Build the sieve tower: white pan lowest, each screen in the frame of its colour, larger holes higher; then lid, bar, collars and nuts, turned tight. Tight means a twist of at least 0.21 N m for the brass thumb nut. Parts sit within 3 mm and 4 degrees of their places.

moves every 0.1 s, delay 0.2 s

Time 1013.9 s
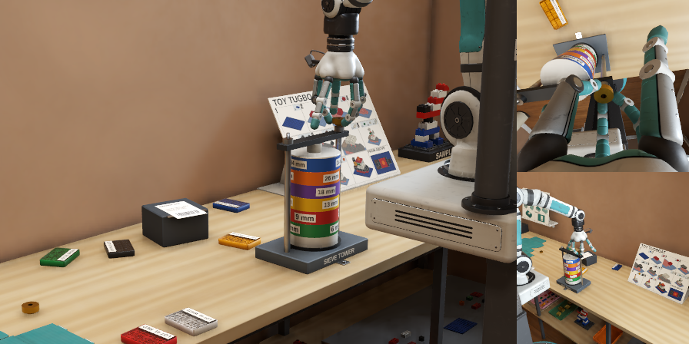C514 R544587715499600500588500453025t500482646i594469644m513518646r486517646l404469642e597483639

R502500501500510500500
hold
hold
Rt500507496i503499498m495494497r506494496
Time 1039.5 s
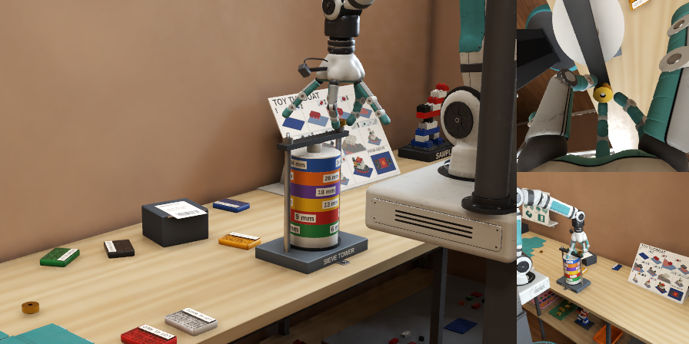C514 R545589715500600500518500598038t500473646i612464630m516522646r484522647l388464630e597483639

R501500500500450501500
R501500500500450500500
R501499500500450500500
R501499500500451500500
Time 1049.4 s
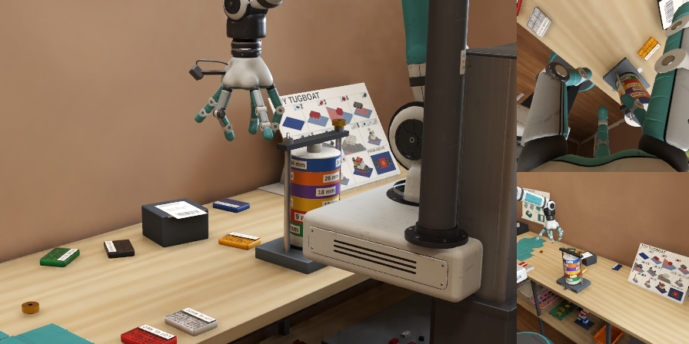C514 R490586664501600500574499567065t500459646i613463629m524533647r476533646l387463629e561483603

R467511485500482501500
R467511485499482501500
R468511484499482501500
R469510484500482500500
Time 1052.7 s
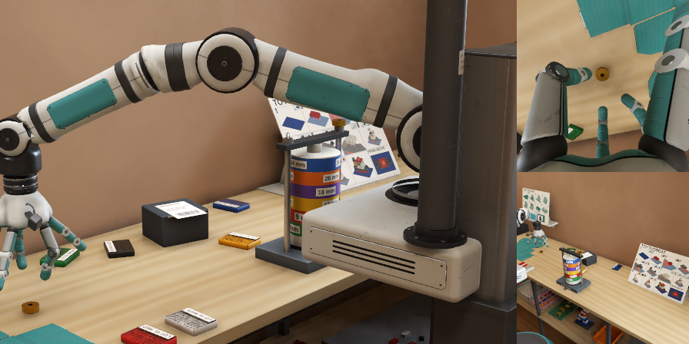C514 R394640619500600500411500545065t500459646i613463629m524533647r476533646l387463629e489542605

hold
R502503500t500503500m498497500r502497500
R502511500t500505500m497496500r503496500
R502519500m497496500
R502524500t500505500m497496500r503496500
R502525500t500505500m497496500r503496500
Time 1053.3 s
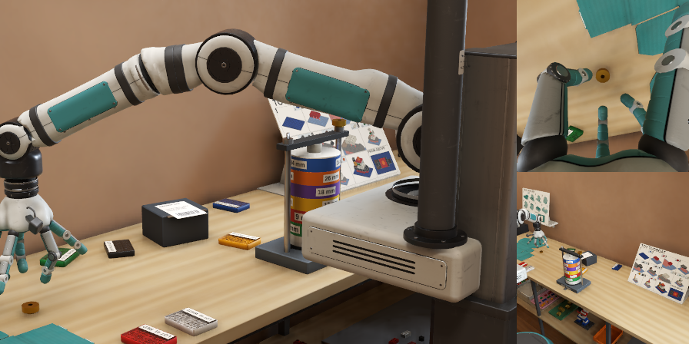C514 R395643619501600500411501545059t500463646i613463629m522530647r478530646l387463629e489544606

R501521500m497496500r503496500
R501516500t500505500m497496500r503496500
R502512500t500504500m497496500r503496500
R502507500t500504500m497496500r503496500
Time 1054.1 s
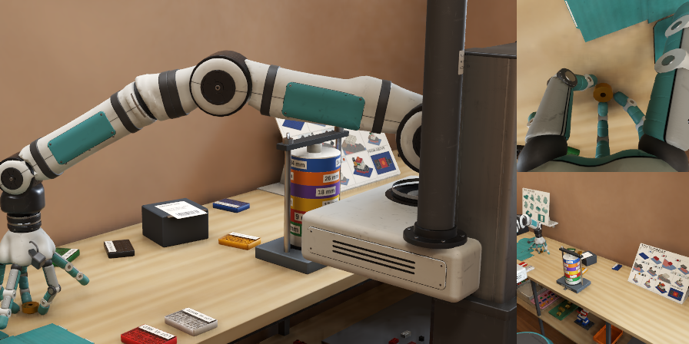C514 R395657619500600500411500545037t500474646i613463629m516521647r484522647l387463629e487551606

Rt500504500m496496500r503496500
Rt500505500m496495500r503496500
Rt500501499m499499499r501499499
Rt500507496i498501501m496495496r504495496l502501502
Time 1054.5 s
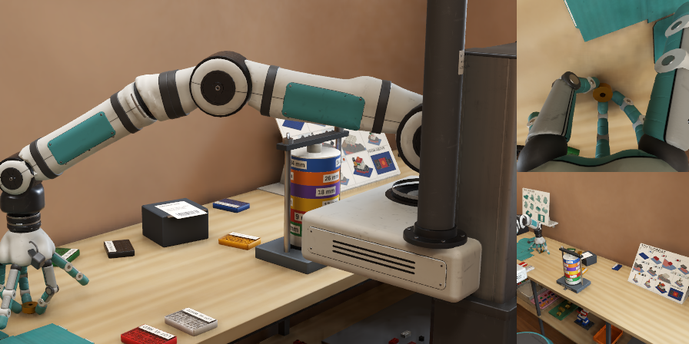C514 R394657619500600500411500545027t500478647i613463629m512517647r487518647l387463629e487552606

Rt500513493i496502504m493490493r507491494l506502505
Rt500516491i494502505m491487492r509488492
Ri494502505r508489493l506502505
Ri494502505l506502505
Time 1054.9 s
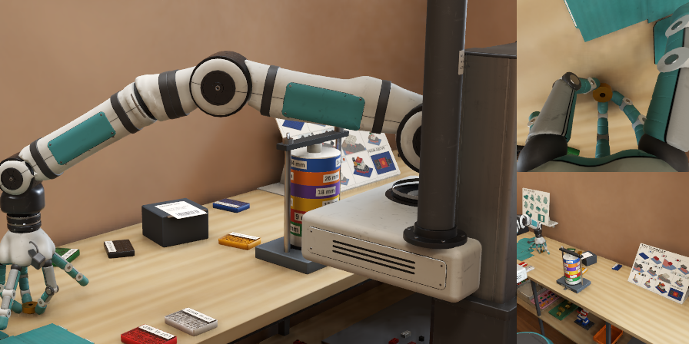C514 R395657619500600500411500545025t500479646i611464631m512516646r488517646l391465632e487552606

R502498500t500514492i494502505l506502505
Ri494502504l506502504
Ri494502504l506502504
Ri494502504l507502504
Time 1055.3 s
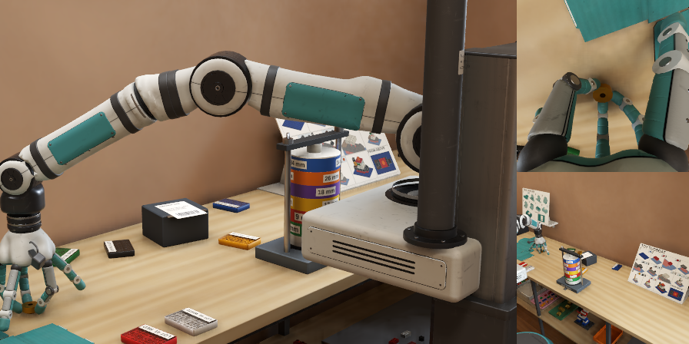C514 R395657619500600500411500545024t500480646i604467637m512516646r488517646l397467638e487551606

Ri493502504l507502504
R502497500l507502504
R502493500
R501487500i496501502l504501502
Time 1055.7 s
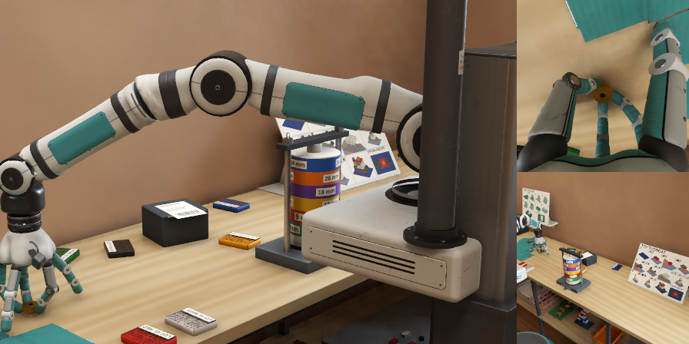C514 R395657619500600500411500545024t500480646i596469642m512516646r488517646l405469642e487551606

R501477500500498501500
R503467501500495501500
R510459504500489500500i497501501l502501501
R517456508500484499500
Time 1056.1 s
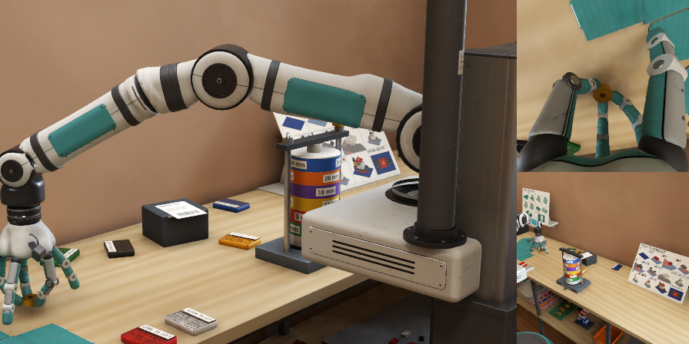C514 R395652619500600500410500544024t500480646i592470644m512516646r488517646l409470645e488547606

R525459513500482500500
R531466516500482500500
R534472517500482499500
R535475518500482499500
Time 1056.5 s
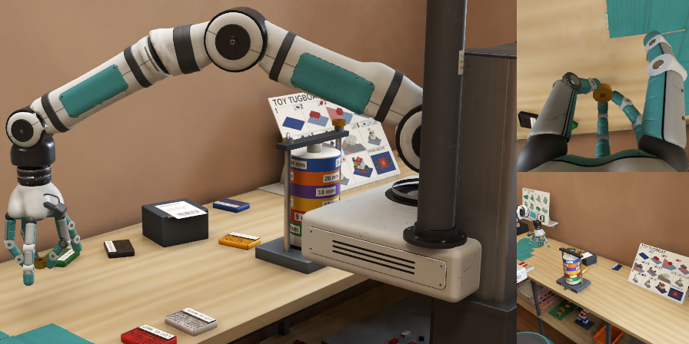C514 R401634622499600500403499523024t500480646i589471645m512516646r488517646l411471645e494531607

R535477517500482500500
R534477517500483500500
R534478517500483499500
R534478517500482499500
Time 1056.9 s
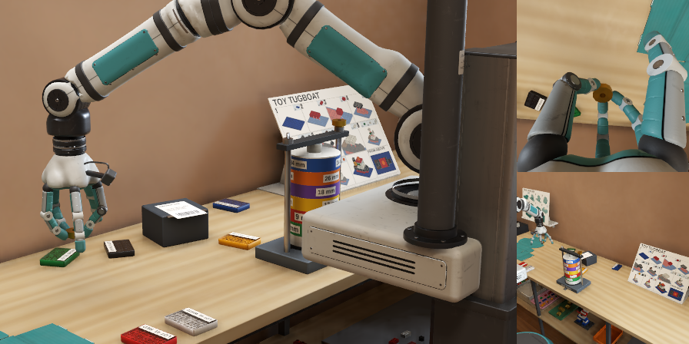C514 R418622631499600500400499492024t500480646i589471645m512516646r488517646l411471645e509511610

R533479516500482500500
R532479517500482500500
R532479517500482499500
R532478516501482499500
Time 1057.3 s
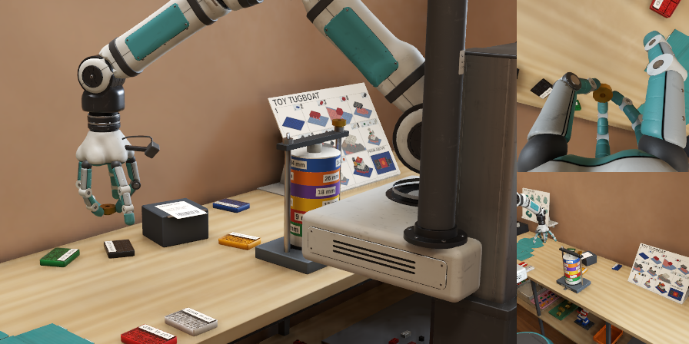C514 R431614638499600500405499468024t500480646i589471645m512516646r488517646l411471645e517503611

R532479516501482500500
R532479516500482500500m490489492r509489493
R532479516500482499500
R532479516500483499500
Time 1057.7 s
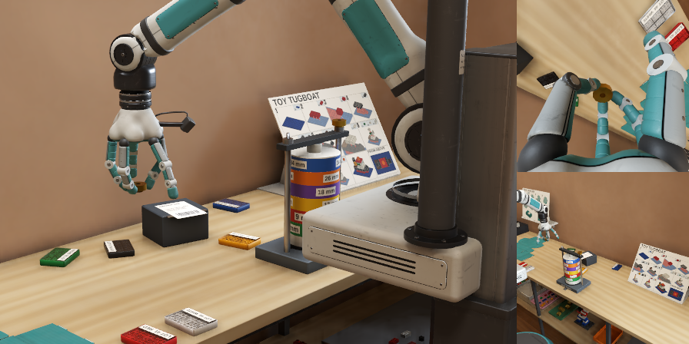C514 R445605645499600500418500443024t500480646i589471645m512516646r488517646l411471645e529495611

R532479516500483500500
R532479516500482500500
R533479516500482499500
R533479516500482499500
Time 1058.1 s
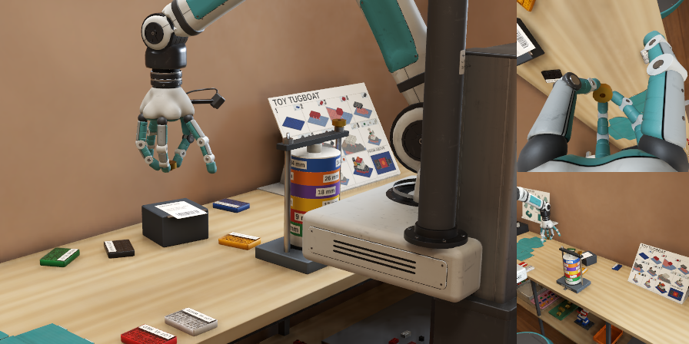C514 R460595653499600500439500421024t500480646i589471645m511516646r488517646l411471645e543489610

R533479517500482500500
R533479517500482500500
R534479517500482500500
R535480517500482500500
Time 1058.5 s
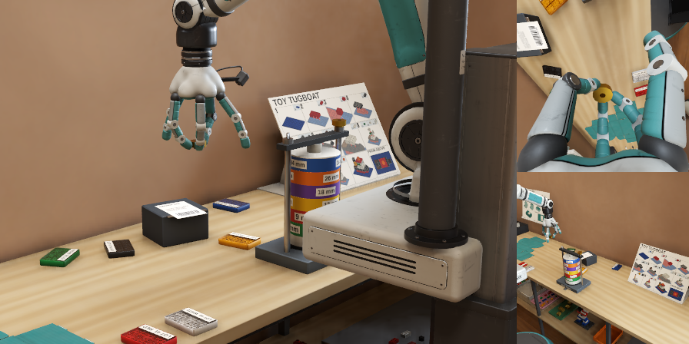C514 R473587660500600500460500408024t500480646i589471645m511516646r488517646l411471645e551486608

R536480518501482499500
R537481519501482499500
R539483519500482500500
R540486520500482500500
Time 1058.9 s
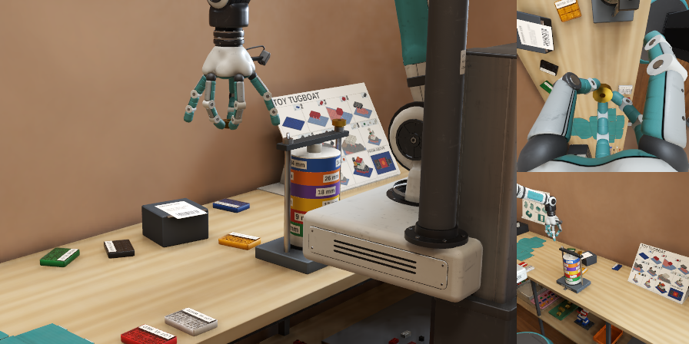C514 R489577669500600500491500400024t500480646i589471645m511516646r488517646l411471645e562483603

R541491521500483499500
R541497521500484499500
R533504517500486500500
R522510511501490500500
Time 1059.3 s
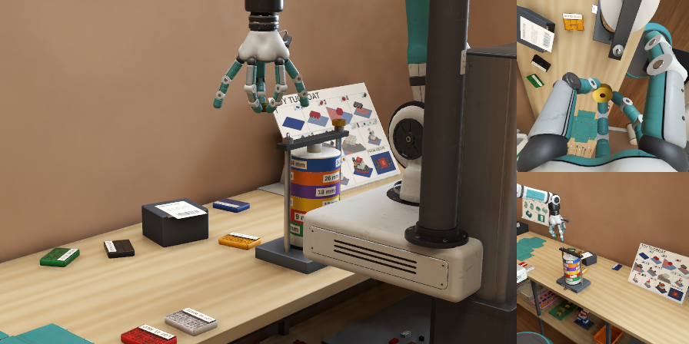C514 R507573678500600499518500402024t500480646i589471645m511516646r488517646l411471645e567483600

R513513506501495499500
R507512502500498499500
R503508501500499500500
hold
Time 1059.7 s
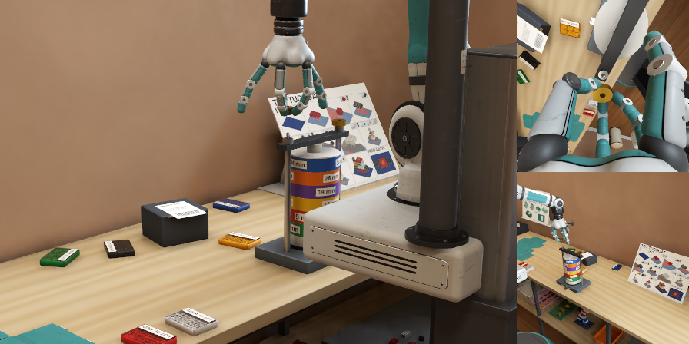C514 R516577682500600500530500405024t500480646i589471645m511516646r488517646l411471645e567483601

hold
hold
hold
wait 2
R500500500
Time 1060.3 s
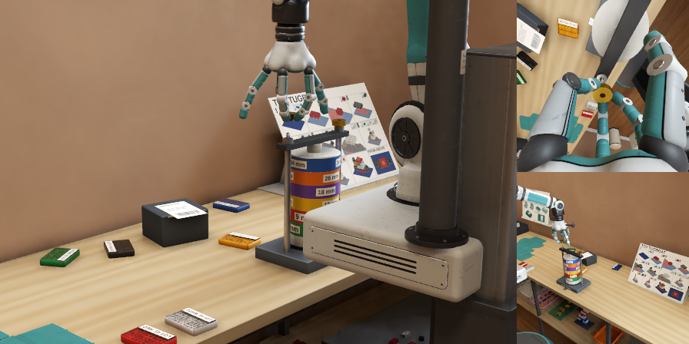C514 R516579683500600500531500405024t500480646i589471645m511516646r488517646l411471645e567483601

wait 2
Rt500514493m491488493
hold
R501500500
R501507500
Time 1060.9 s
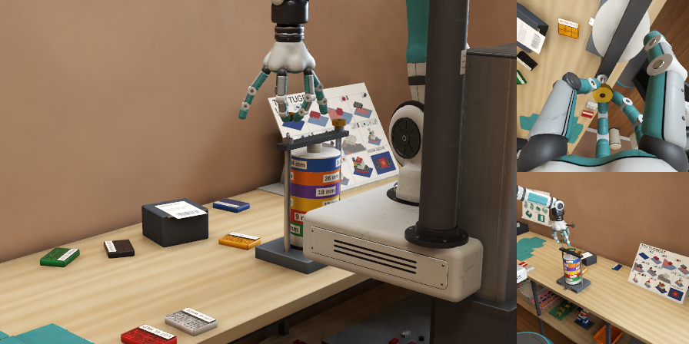C514 R516579683500600500531500405024t500480646i589471645m512516646r488517646l411471645e567483602

R501514500
R501514500
R501511500
R502509500
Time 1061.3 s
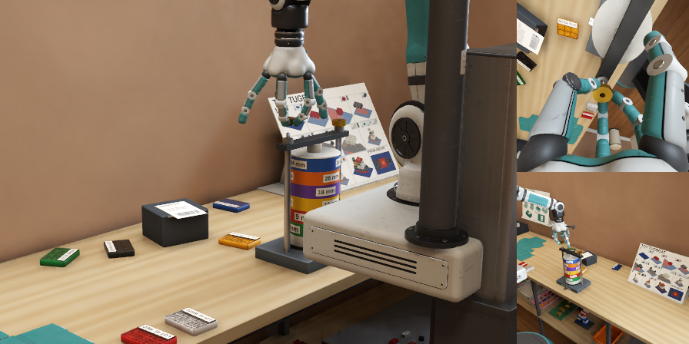C514 R516583683500600500531500405024t500480646i589471645m512516646r488517646l411471645e566483603

R502508500
R501505500
hold
hold
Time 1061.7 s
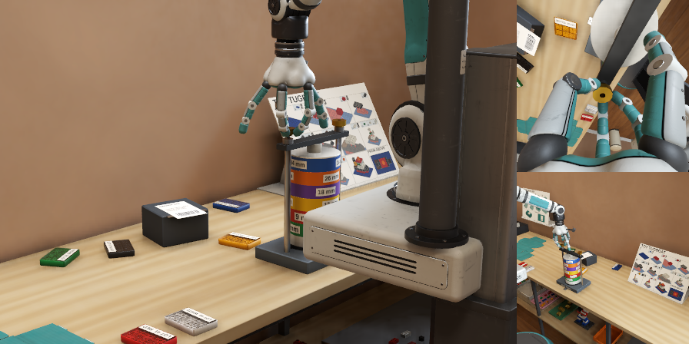C514 R516587683500600500531500405024t500480646i589471645m511516646r488517646l411471645e565483604

R501501500500511500500
R502501500500524500500
R502501500500537500500
R502501500500547500500
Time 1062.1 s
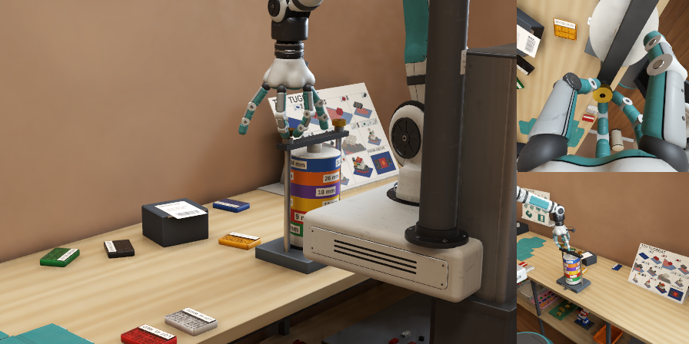C514 R516587683500600500524500403024t500480646i589471645m512516646r488517646l411471645e565483604

R502501500500552500500
R502501500500553500500
R502501499500553500500
R502501499500553500500
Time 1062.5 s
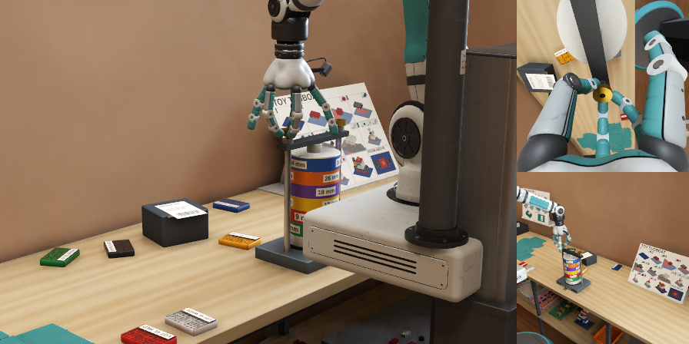C514 R516587683500600500450500413024t500480646i589471645m512516646r488517646l411471645e566483604

R502501499499553500500
R502500499499553500500
R502500499500553500500
R501501499500552500500
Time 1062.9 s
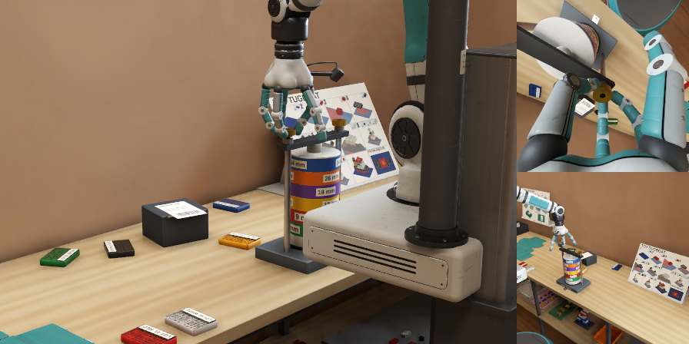C514 R516587683500600500403500476024t500480646i589471645m512516646r488517646l411471645e566483604

R501501499500552500500
R501500499500553500500
R501500499499553500500
R501501499499553500500
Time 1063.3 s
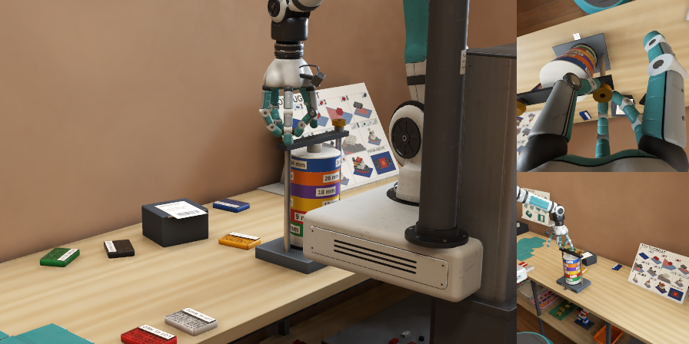C514 R515587683500600501415500552024t500480646i589471645m512516647r488517646l411471645e566483604

R501501499500553500500
R501500499500552500500
R501500499500552500500
R500501499500553500500
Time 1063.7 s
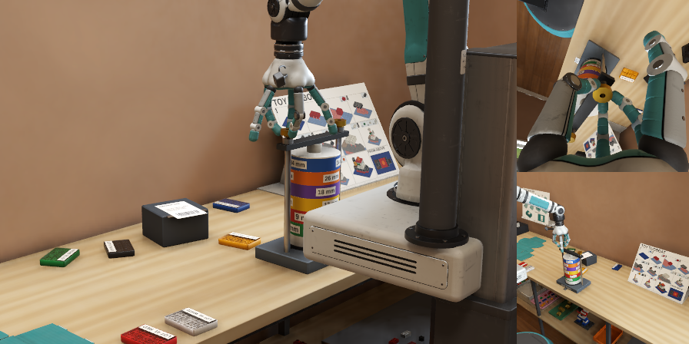C514 R515587683500600500479500598024t500480646i589471645m512516647r488517646l411471645e565483604

R500500499500552500500
R501500500500552500500t500513493m490488492
R501501500500552501500
R501500500500552501500
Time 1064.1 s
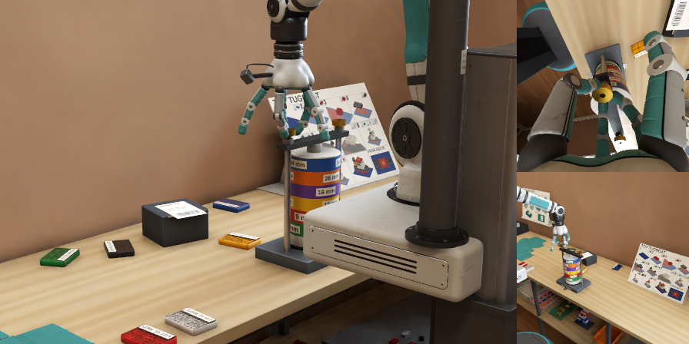C514 R515587683500600500556500583024t500480646i589471645m512516647r488517646l411471645e565483605

R501500500500552500500
R500500500500552500500
R501500500500552500500
R501500500500553500500
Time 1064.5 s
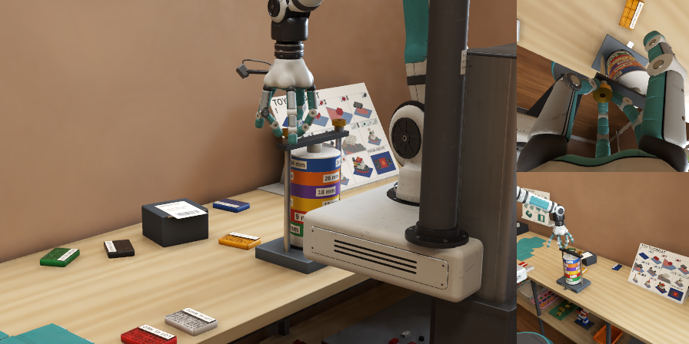C514 R515587683500600500598500517024t500480646i589471645m512516647r488517646l411471645e565483605

R501500500500553500500
R501500500500548500500
R501500500500529500500
R501500500500510500500
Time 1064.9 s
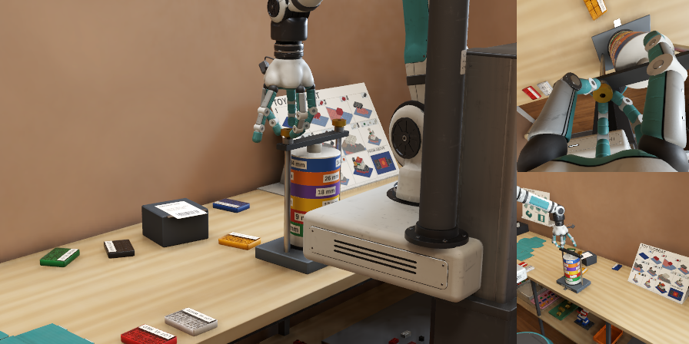C514 R516588683500600500581500441024t500480646i589471645m512516647r488517646l411471645e565483605

hold
hold
Rt500510495m492491494r507492495
R501500500500499500500t500503498m497497498r502497498
R501500500500497500500t500499500m500501500r500501500
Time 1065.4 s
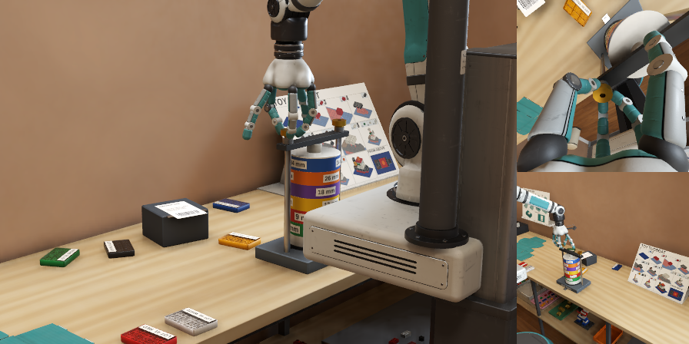C514 R516588683500600500570500428024t500480646i589471645m512516647r488517646l411471645e565483605

R501501501500493501500
R501501501500483501500m501501500r500501500
R501500500500472500500t500499500r500501500
R501499500500460500500t500497500m502502500r499502500
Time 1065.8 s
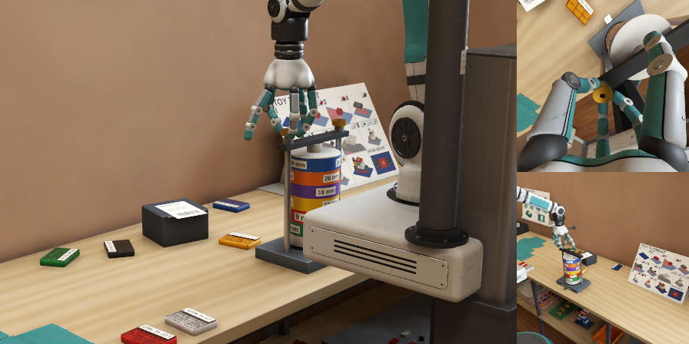C514 R516588683500600500579500439028t500478646i589471645m512518647r486519647l411471645e565483605

R501499500500452500500t500495499m503503499r498503499
R501500499500449500500r499502499
R501500499500449500500t500498500i509497495m502503500r499502500l491497495
R501499500500449500500i516495491l487496492
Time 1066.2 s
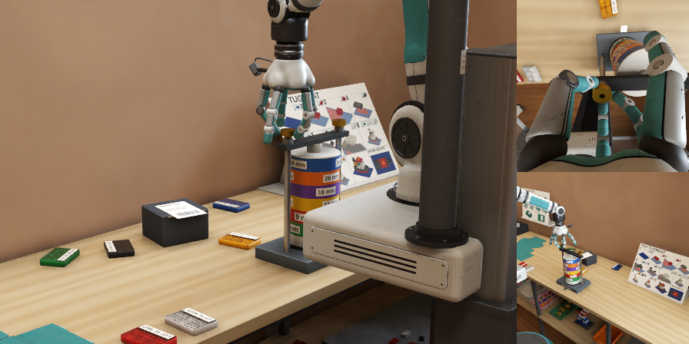C514 R516588683500600500600500503035t500474645i589471645m515520646r485521646l411471645e565483605

R501499500500448500500t500500501i516495491r499501501l487496492
R501499500500448500500i514495490l487496491
R501499500500449501500i509497492l490497493
R501499500500449501500i504499496l491497493
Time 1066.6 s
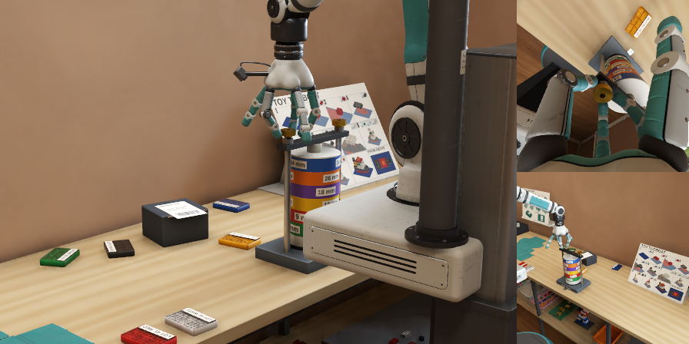C514 R516588683500600500567500574038t500473646i607465635m516522647r484522647l397467637e565483605

R501500500500448500500i504499496l494498495
R501500500500448500500i504499497
R501499500500449500500
R501499500500449500500
